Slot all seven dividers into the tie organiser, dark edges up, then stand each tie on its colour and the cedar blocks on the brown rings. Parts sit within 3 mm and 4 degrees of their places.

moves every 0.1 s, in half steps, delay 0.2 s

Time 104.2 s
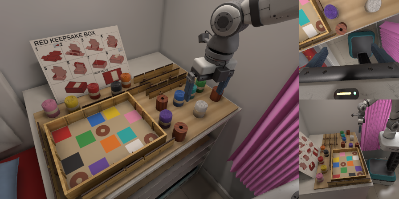C543 R549585347500600501595500532110e607486287

hold
B499500504
B498500516
B496500533
R499500497 B494500552
R497500496 B492500568
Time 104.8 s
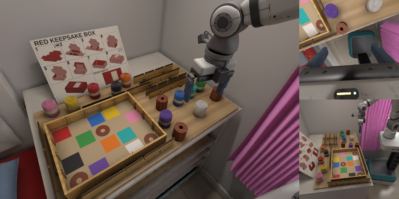C543 R547585344499600500594500535110e607486285

B491501582
B491501593
R498500499 B492502600
B492502601
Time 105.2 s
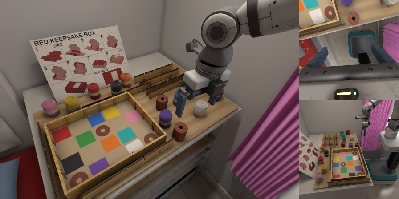C543 R536585327499600500587500549110e605486278

B493502597
B494504588
B495504576
R499500502 B496504560
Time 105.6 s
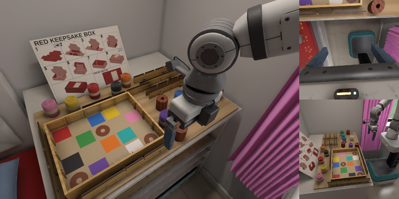C543 R526585304499600500576500565110e603486270

R504498502 B498504540
R501500503 B502505521
B509505506
R501500503 B518504495
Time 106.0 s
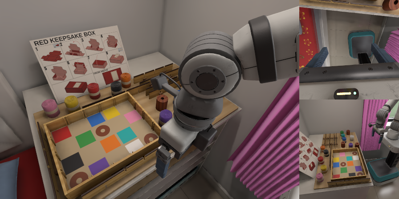C543 R521584294499600500569500572110e601486267

B526504482
R497502505 B533503471
B540501462
B544500454
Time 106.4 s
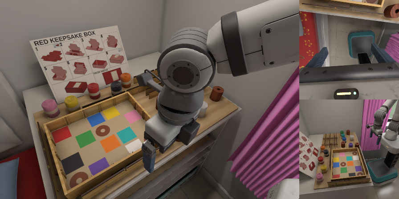C543 R513584301499600500569500573110e593486275

B547499450
R502500501 B549498448
B549497449
B546496451
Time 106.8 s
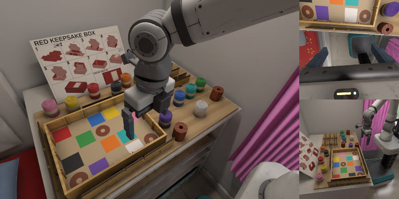C543 R502584322499600500574500568110e580486291

B541495455
B535494463
B528493473
B520493483
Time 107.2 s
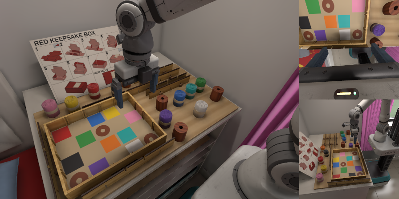C543 R495585347499600500580500560110e570486307

R500498496 B512492495
hold
hold
R501500498
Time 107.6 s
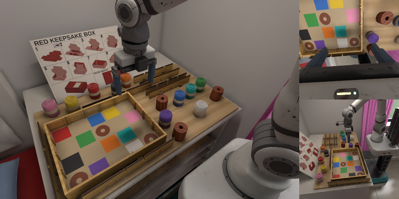C543 R494585355499600500582500557110e567486312

hold
hold
hold
R503504515500506500460 B500500500
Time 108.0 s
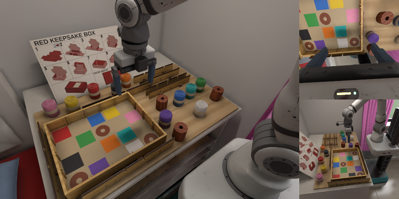C543 R493585354499600500582500557110e567486312

R506508535500516500460
R512514559500526500460
R515520574500532500460
R516522584500536500460
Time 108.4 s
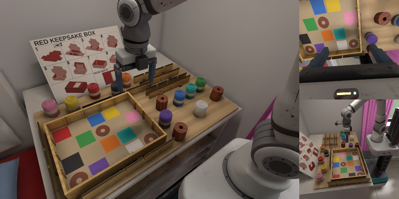C543 R495586361499600500588500548095e565487315

R517522586500536500460
R518522585500536500460
R518522585501538498460
R516522584501538498461
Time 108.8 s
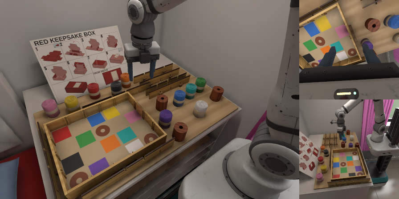C543 R499591380499600500597501523059e560490324

R516522584502536501500
R518520585502536501500
R518520585500536500500
R515522585501536498500
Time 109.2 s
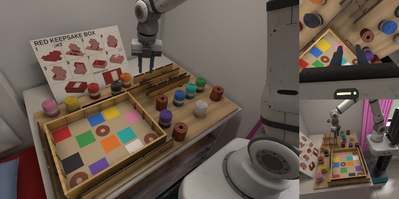C543 R503596398499600500600501495023e557494336

R517524586501538498500
R518522585500538500500
R516522584502536501500
R516522584502536501500
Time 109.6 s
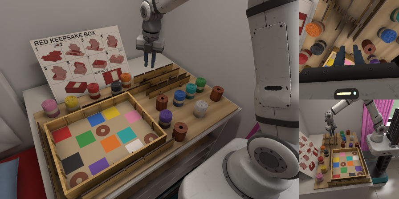C543 R507601417500600499594500467020e554501348

R517522586500536500500
R518524589500536500500
R519528592503536499500
R515532585503536499500
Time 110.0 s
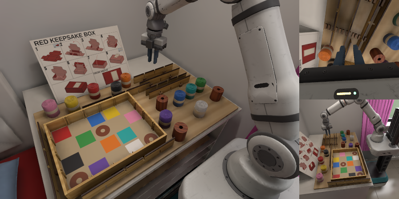C543 R511606436499600499582500442020e553511361

R515536574500536500500
R511536551500532500500
R508534532502526501500
R503526515502516501500
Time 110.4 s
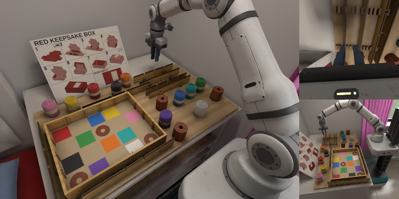C543 R514613451500600499564500423020e552523373

R501520507
R501512503500502500500
hold
hold
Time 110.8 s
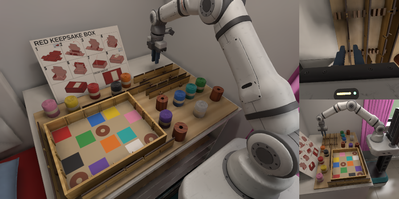C543 R514618454499600500558500419020e551526375

hold
hold
R500516500
R501534503501500498500
R501552503
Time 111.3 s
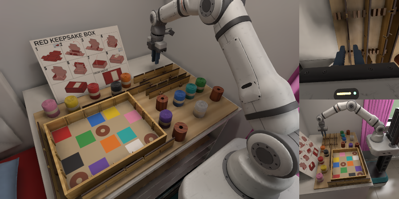C543 R514619454499600500558500418020e551526376

R500562500
R501558498
R500548500
R500534500
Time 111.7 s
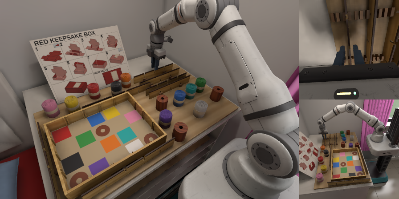C543 R515631454500600500558500418020e550531379

R501526498500500500480
R500514500
R500506500
hold
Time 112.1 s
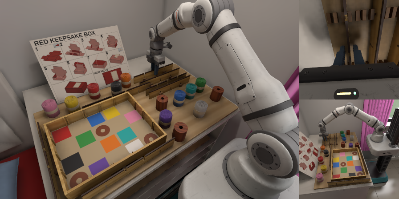C543 R515637454500600500558500418018e549534380

hold
hold
hold
hold
R500480500
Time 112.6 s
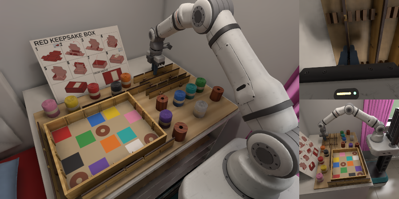C543 R515638454500600500558500418004e549534380

R500458500502498501500
R498436495502486501500
R496424486500470500500
R494428474500464500500
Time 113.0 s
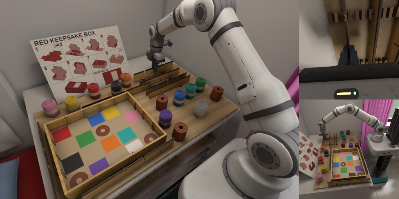C543 R514630454500600501561501421004e550530378

R490438460501462498500
R485454444501462498500
R479468430500462500500
R477482415500462500500
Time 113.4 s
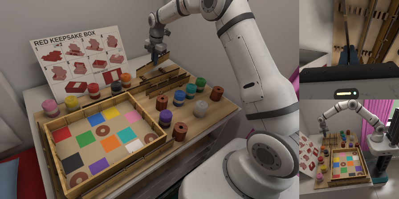C543 R512617445500600501581501441004e551519369

R476492405501462498500
R473498402501462498500
R472500401500462500500
R473500399500462500500
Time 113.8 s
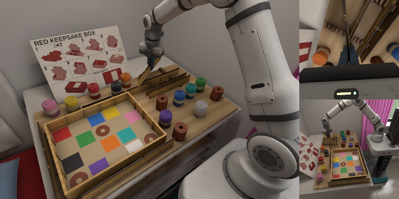C543 R506614426501600503594500467004e550509357

R474498400500462500500
R473498402500462500500
R472500401500462500500
R472500401500464500500
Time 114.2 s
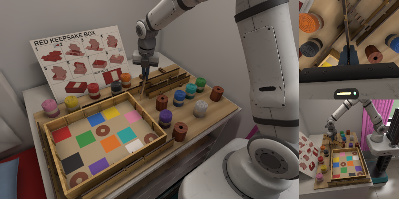C543 R500614404500600504600500495004e549502345

R473498399500464500500
R474498400500462500500
R473500402500462500500
R472500401499462502500
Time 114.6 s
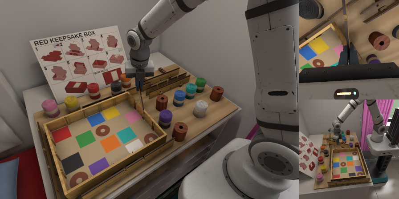C543 R494614383499600504597500523004e549497333

R471500405499462502500
R480510423500466500500
R485522447500472500500
R493526471499480502500
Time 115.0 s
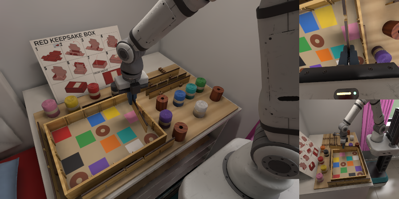C543 R488615363498600505587500549004e548494325

R496522491499488502500
R501512498500494500500
R500504500
hold
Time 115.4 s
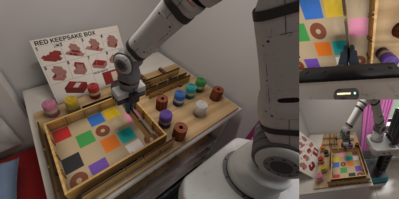C543 R487620359497600504581500558004e545495324

hold
R500506500
R499512502498502499500
R499516502
R500516500
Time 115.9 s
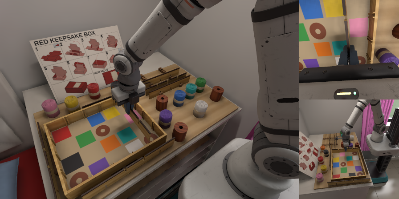C543 R487621359497600504581500558004e544496325

R501512498
R502508496
R502504496
R504502497
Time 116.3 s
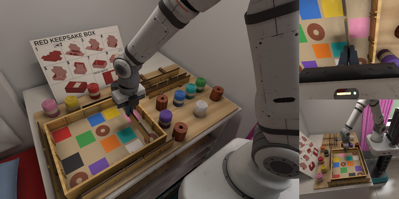C543 R487624359497600503582500557004e543497326

R503502499498500499500
R501506498495500497500
R500508500495500497500
R499508502495500497500
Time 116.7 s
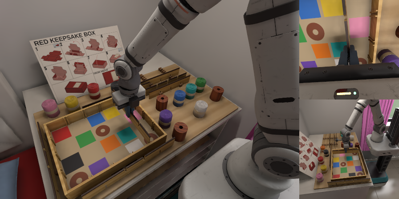C543 R487625359497600503582501557004e542498327

R499512502
R499520502
R500530500
R500536500
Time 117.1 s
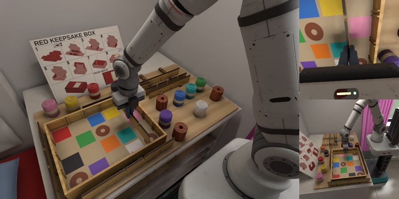C543 R487627359499600499582501557004e540499329

R500534500
R500528500
R500518500
R500512500
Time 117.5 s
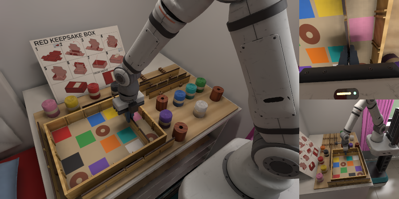C543 R487635359499600500582501557004e535503331

hold
hold
R500502500501500498516
R500500500
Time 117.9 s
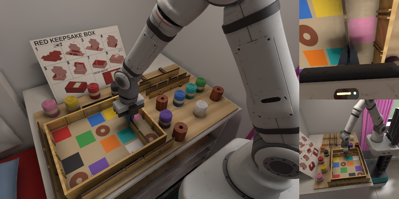C543 R487637359499600500582501557004e535503331

R500498500500500500500
R500490500
R500476500500504500500
R500460500500510500500
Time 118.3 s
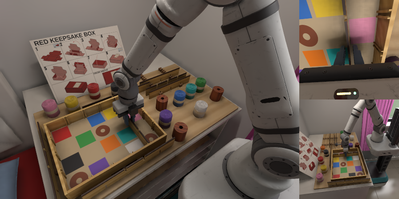C543 R487636359500600500582500557020e535503331

R502442501500520500500
R504430505500530500500
R509430514500536500500
R513440523500538500500
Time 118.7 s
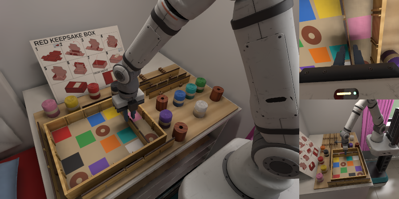C543 R487626359499600500588500548020e542498327

R520454534500538500500
R528468545500536500500
R535480557500536500500
R541490567499536497500
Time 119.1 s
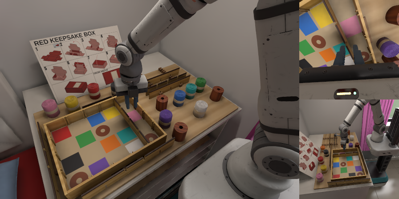C543 R491615365499600500598501522020e550494327

R544498571501536498500
R545500572500538500500
R547500573500538500500
R547500573500536500500
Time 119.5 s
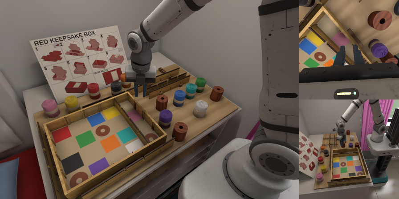C543 R500613379500600500600500494020e553495332

R547500573501536498500
R546500575501536498500
R550502581501536498500
R554502586500536500500
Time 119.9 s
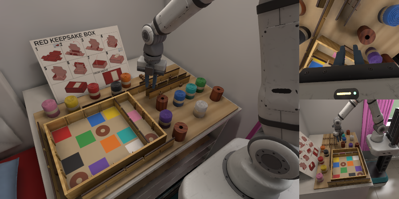C543 R510613395500600500594500467020e556497340

R553506583502536501500
R549508578503536499500
R544512571501538498500
R540516565500536500500
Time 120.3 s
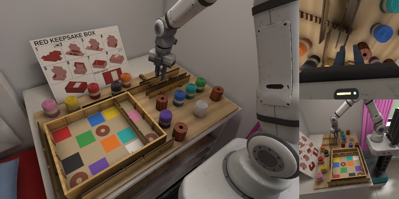C543 R522614413499600500582500442020e559500350

R533516552500532500500
R525514538501528498500
R515510526503520499500
R508508515502510501500
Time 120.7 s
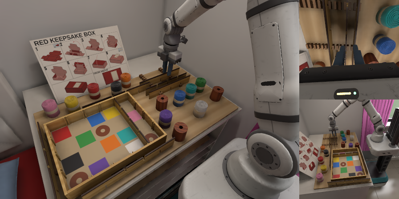C543 R530617426499600499564500423020e561505358

R503502506500504500500
R502500501
hold
hold
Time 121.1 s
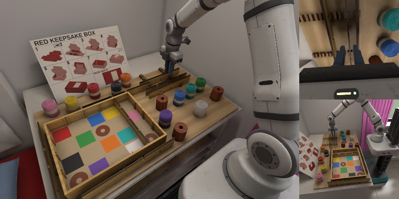C543 R531618429500600500558500419020e561506359

R502514501
R504532502502502501500
R504550502
R501558503
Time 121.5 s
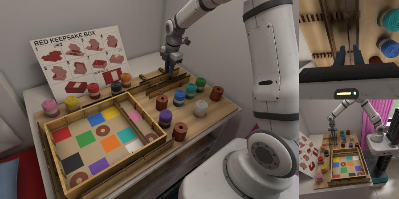C543 R532622429500600500558500418020e561507361

R500556500
R500546500
R501532498
R500522500500500500480
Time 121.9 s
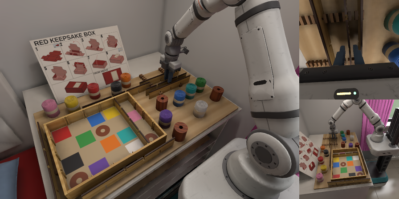C543 R532633430499600500558501418020e559512366

R500512500
R500504500
hold
R500500500
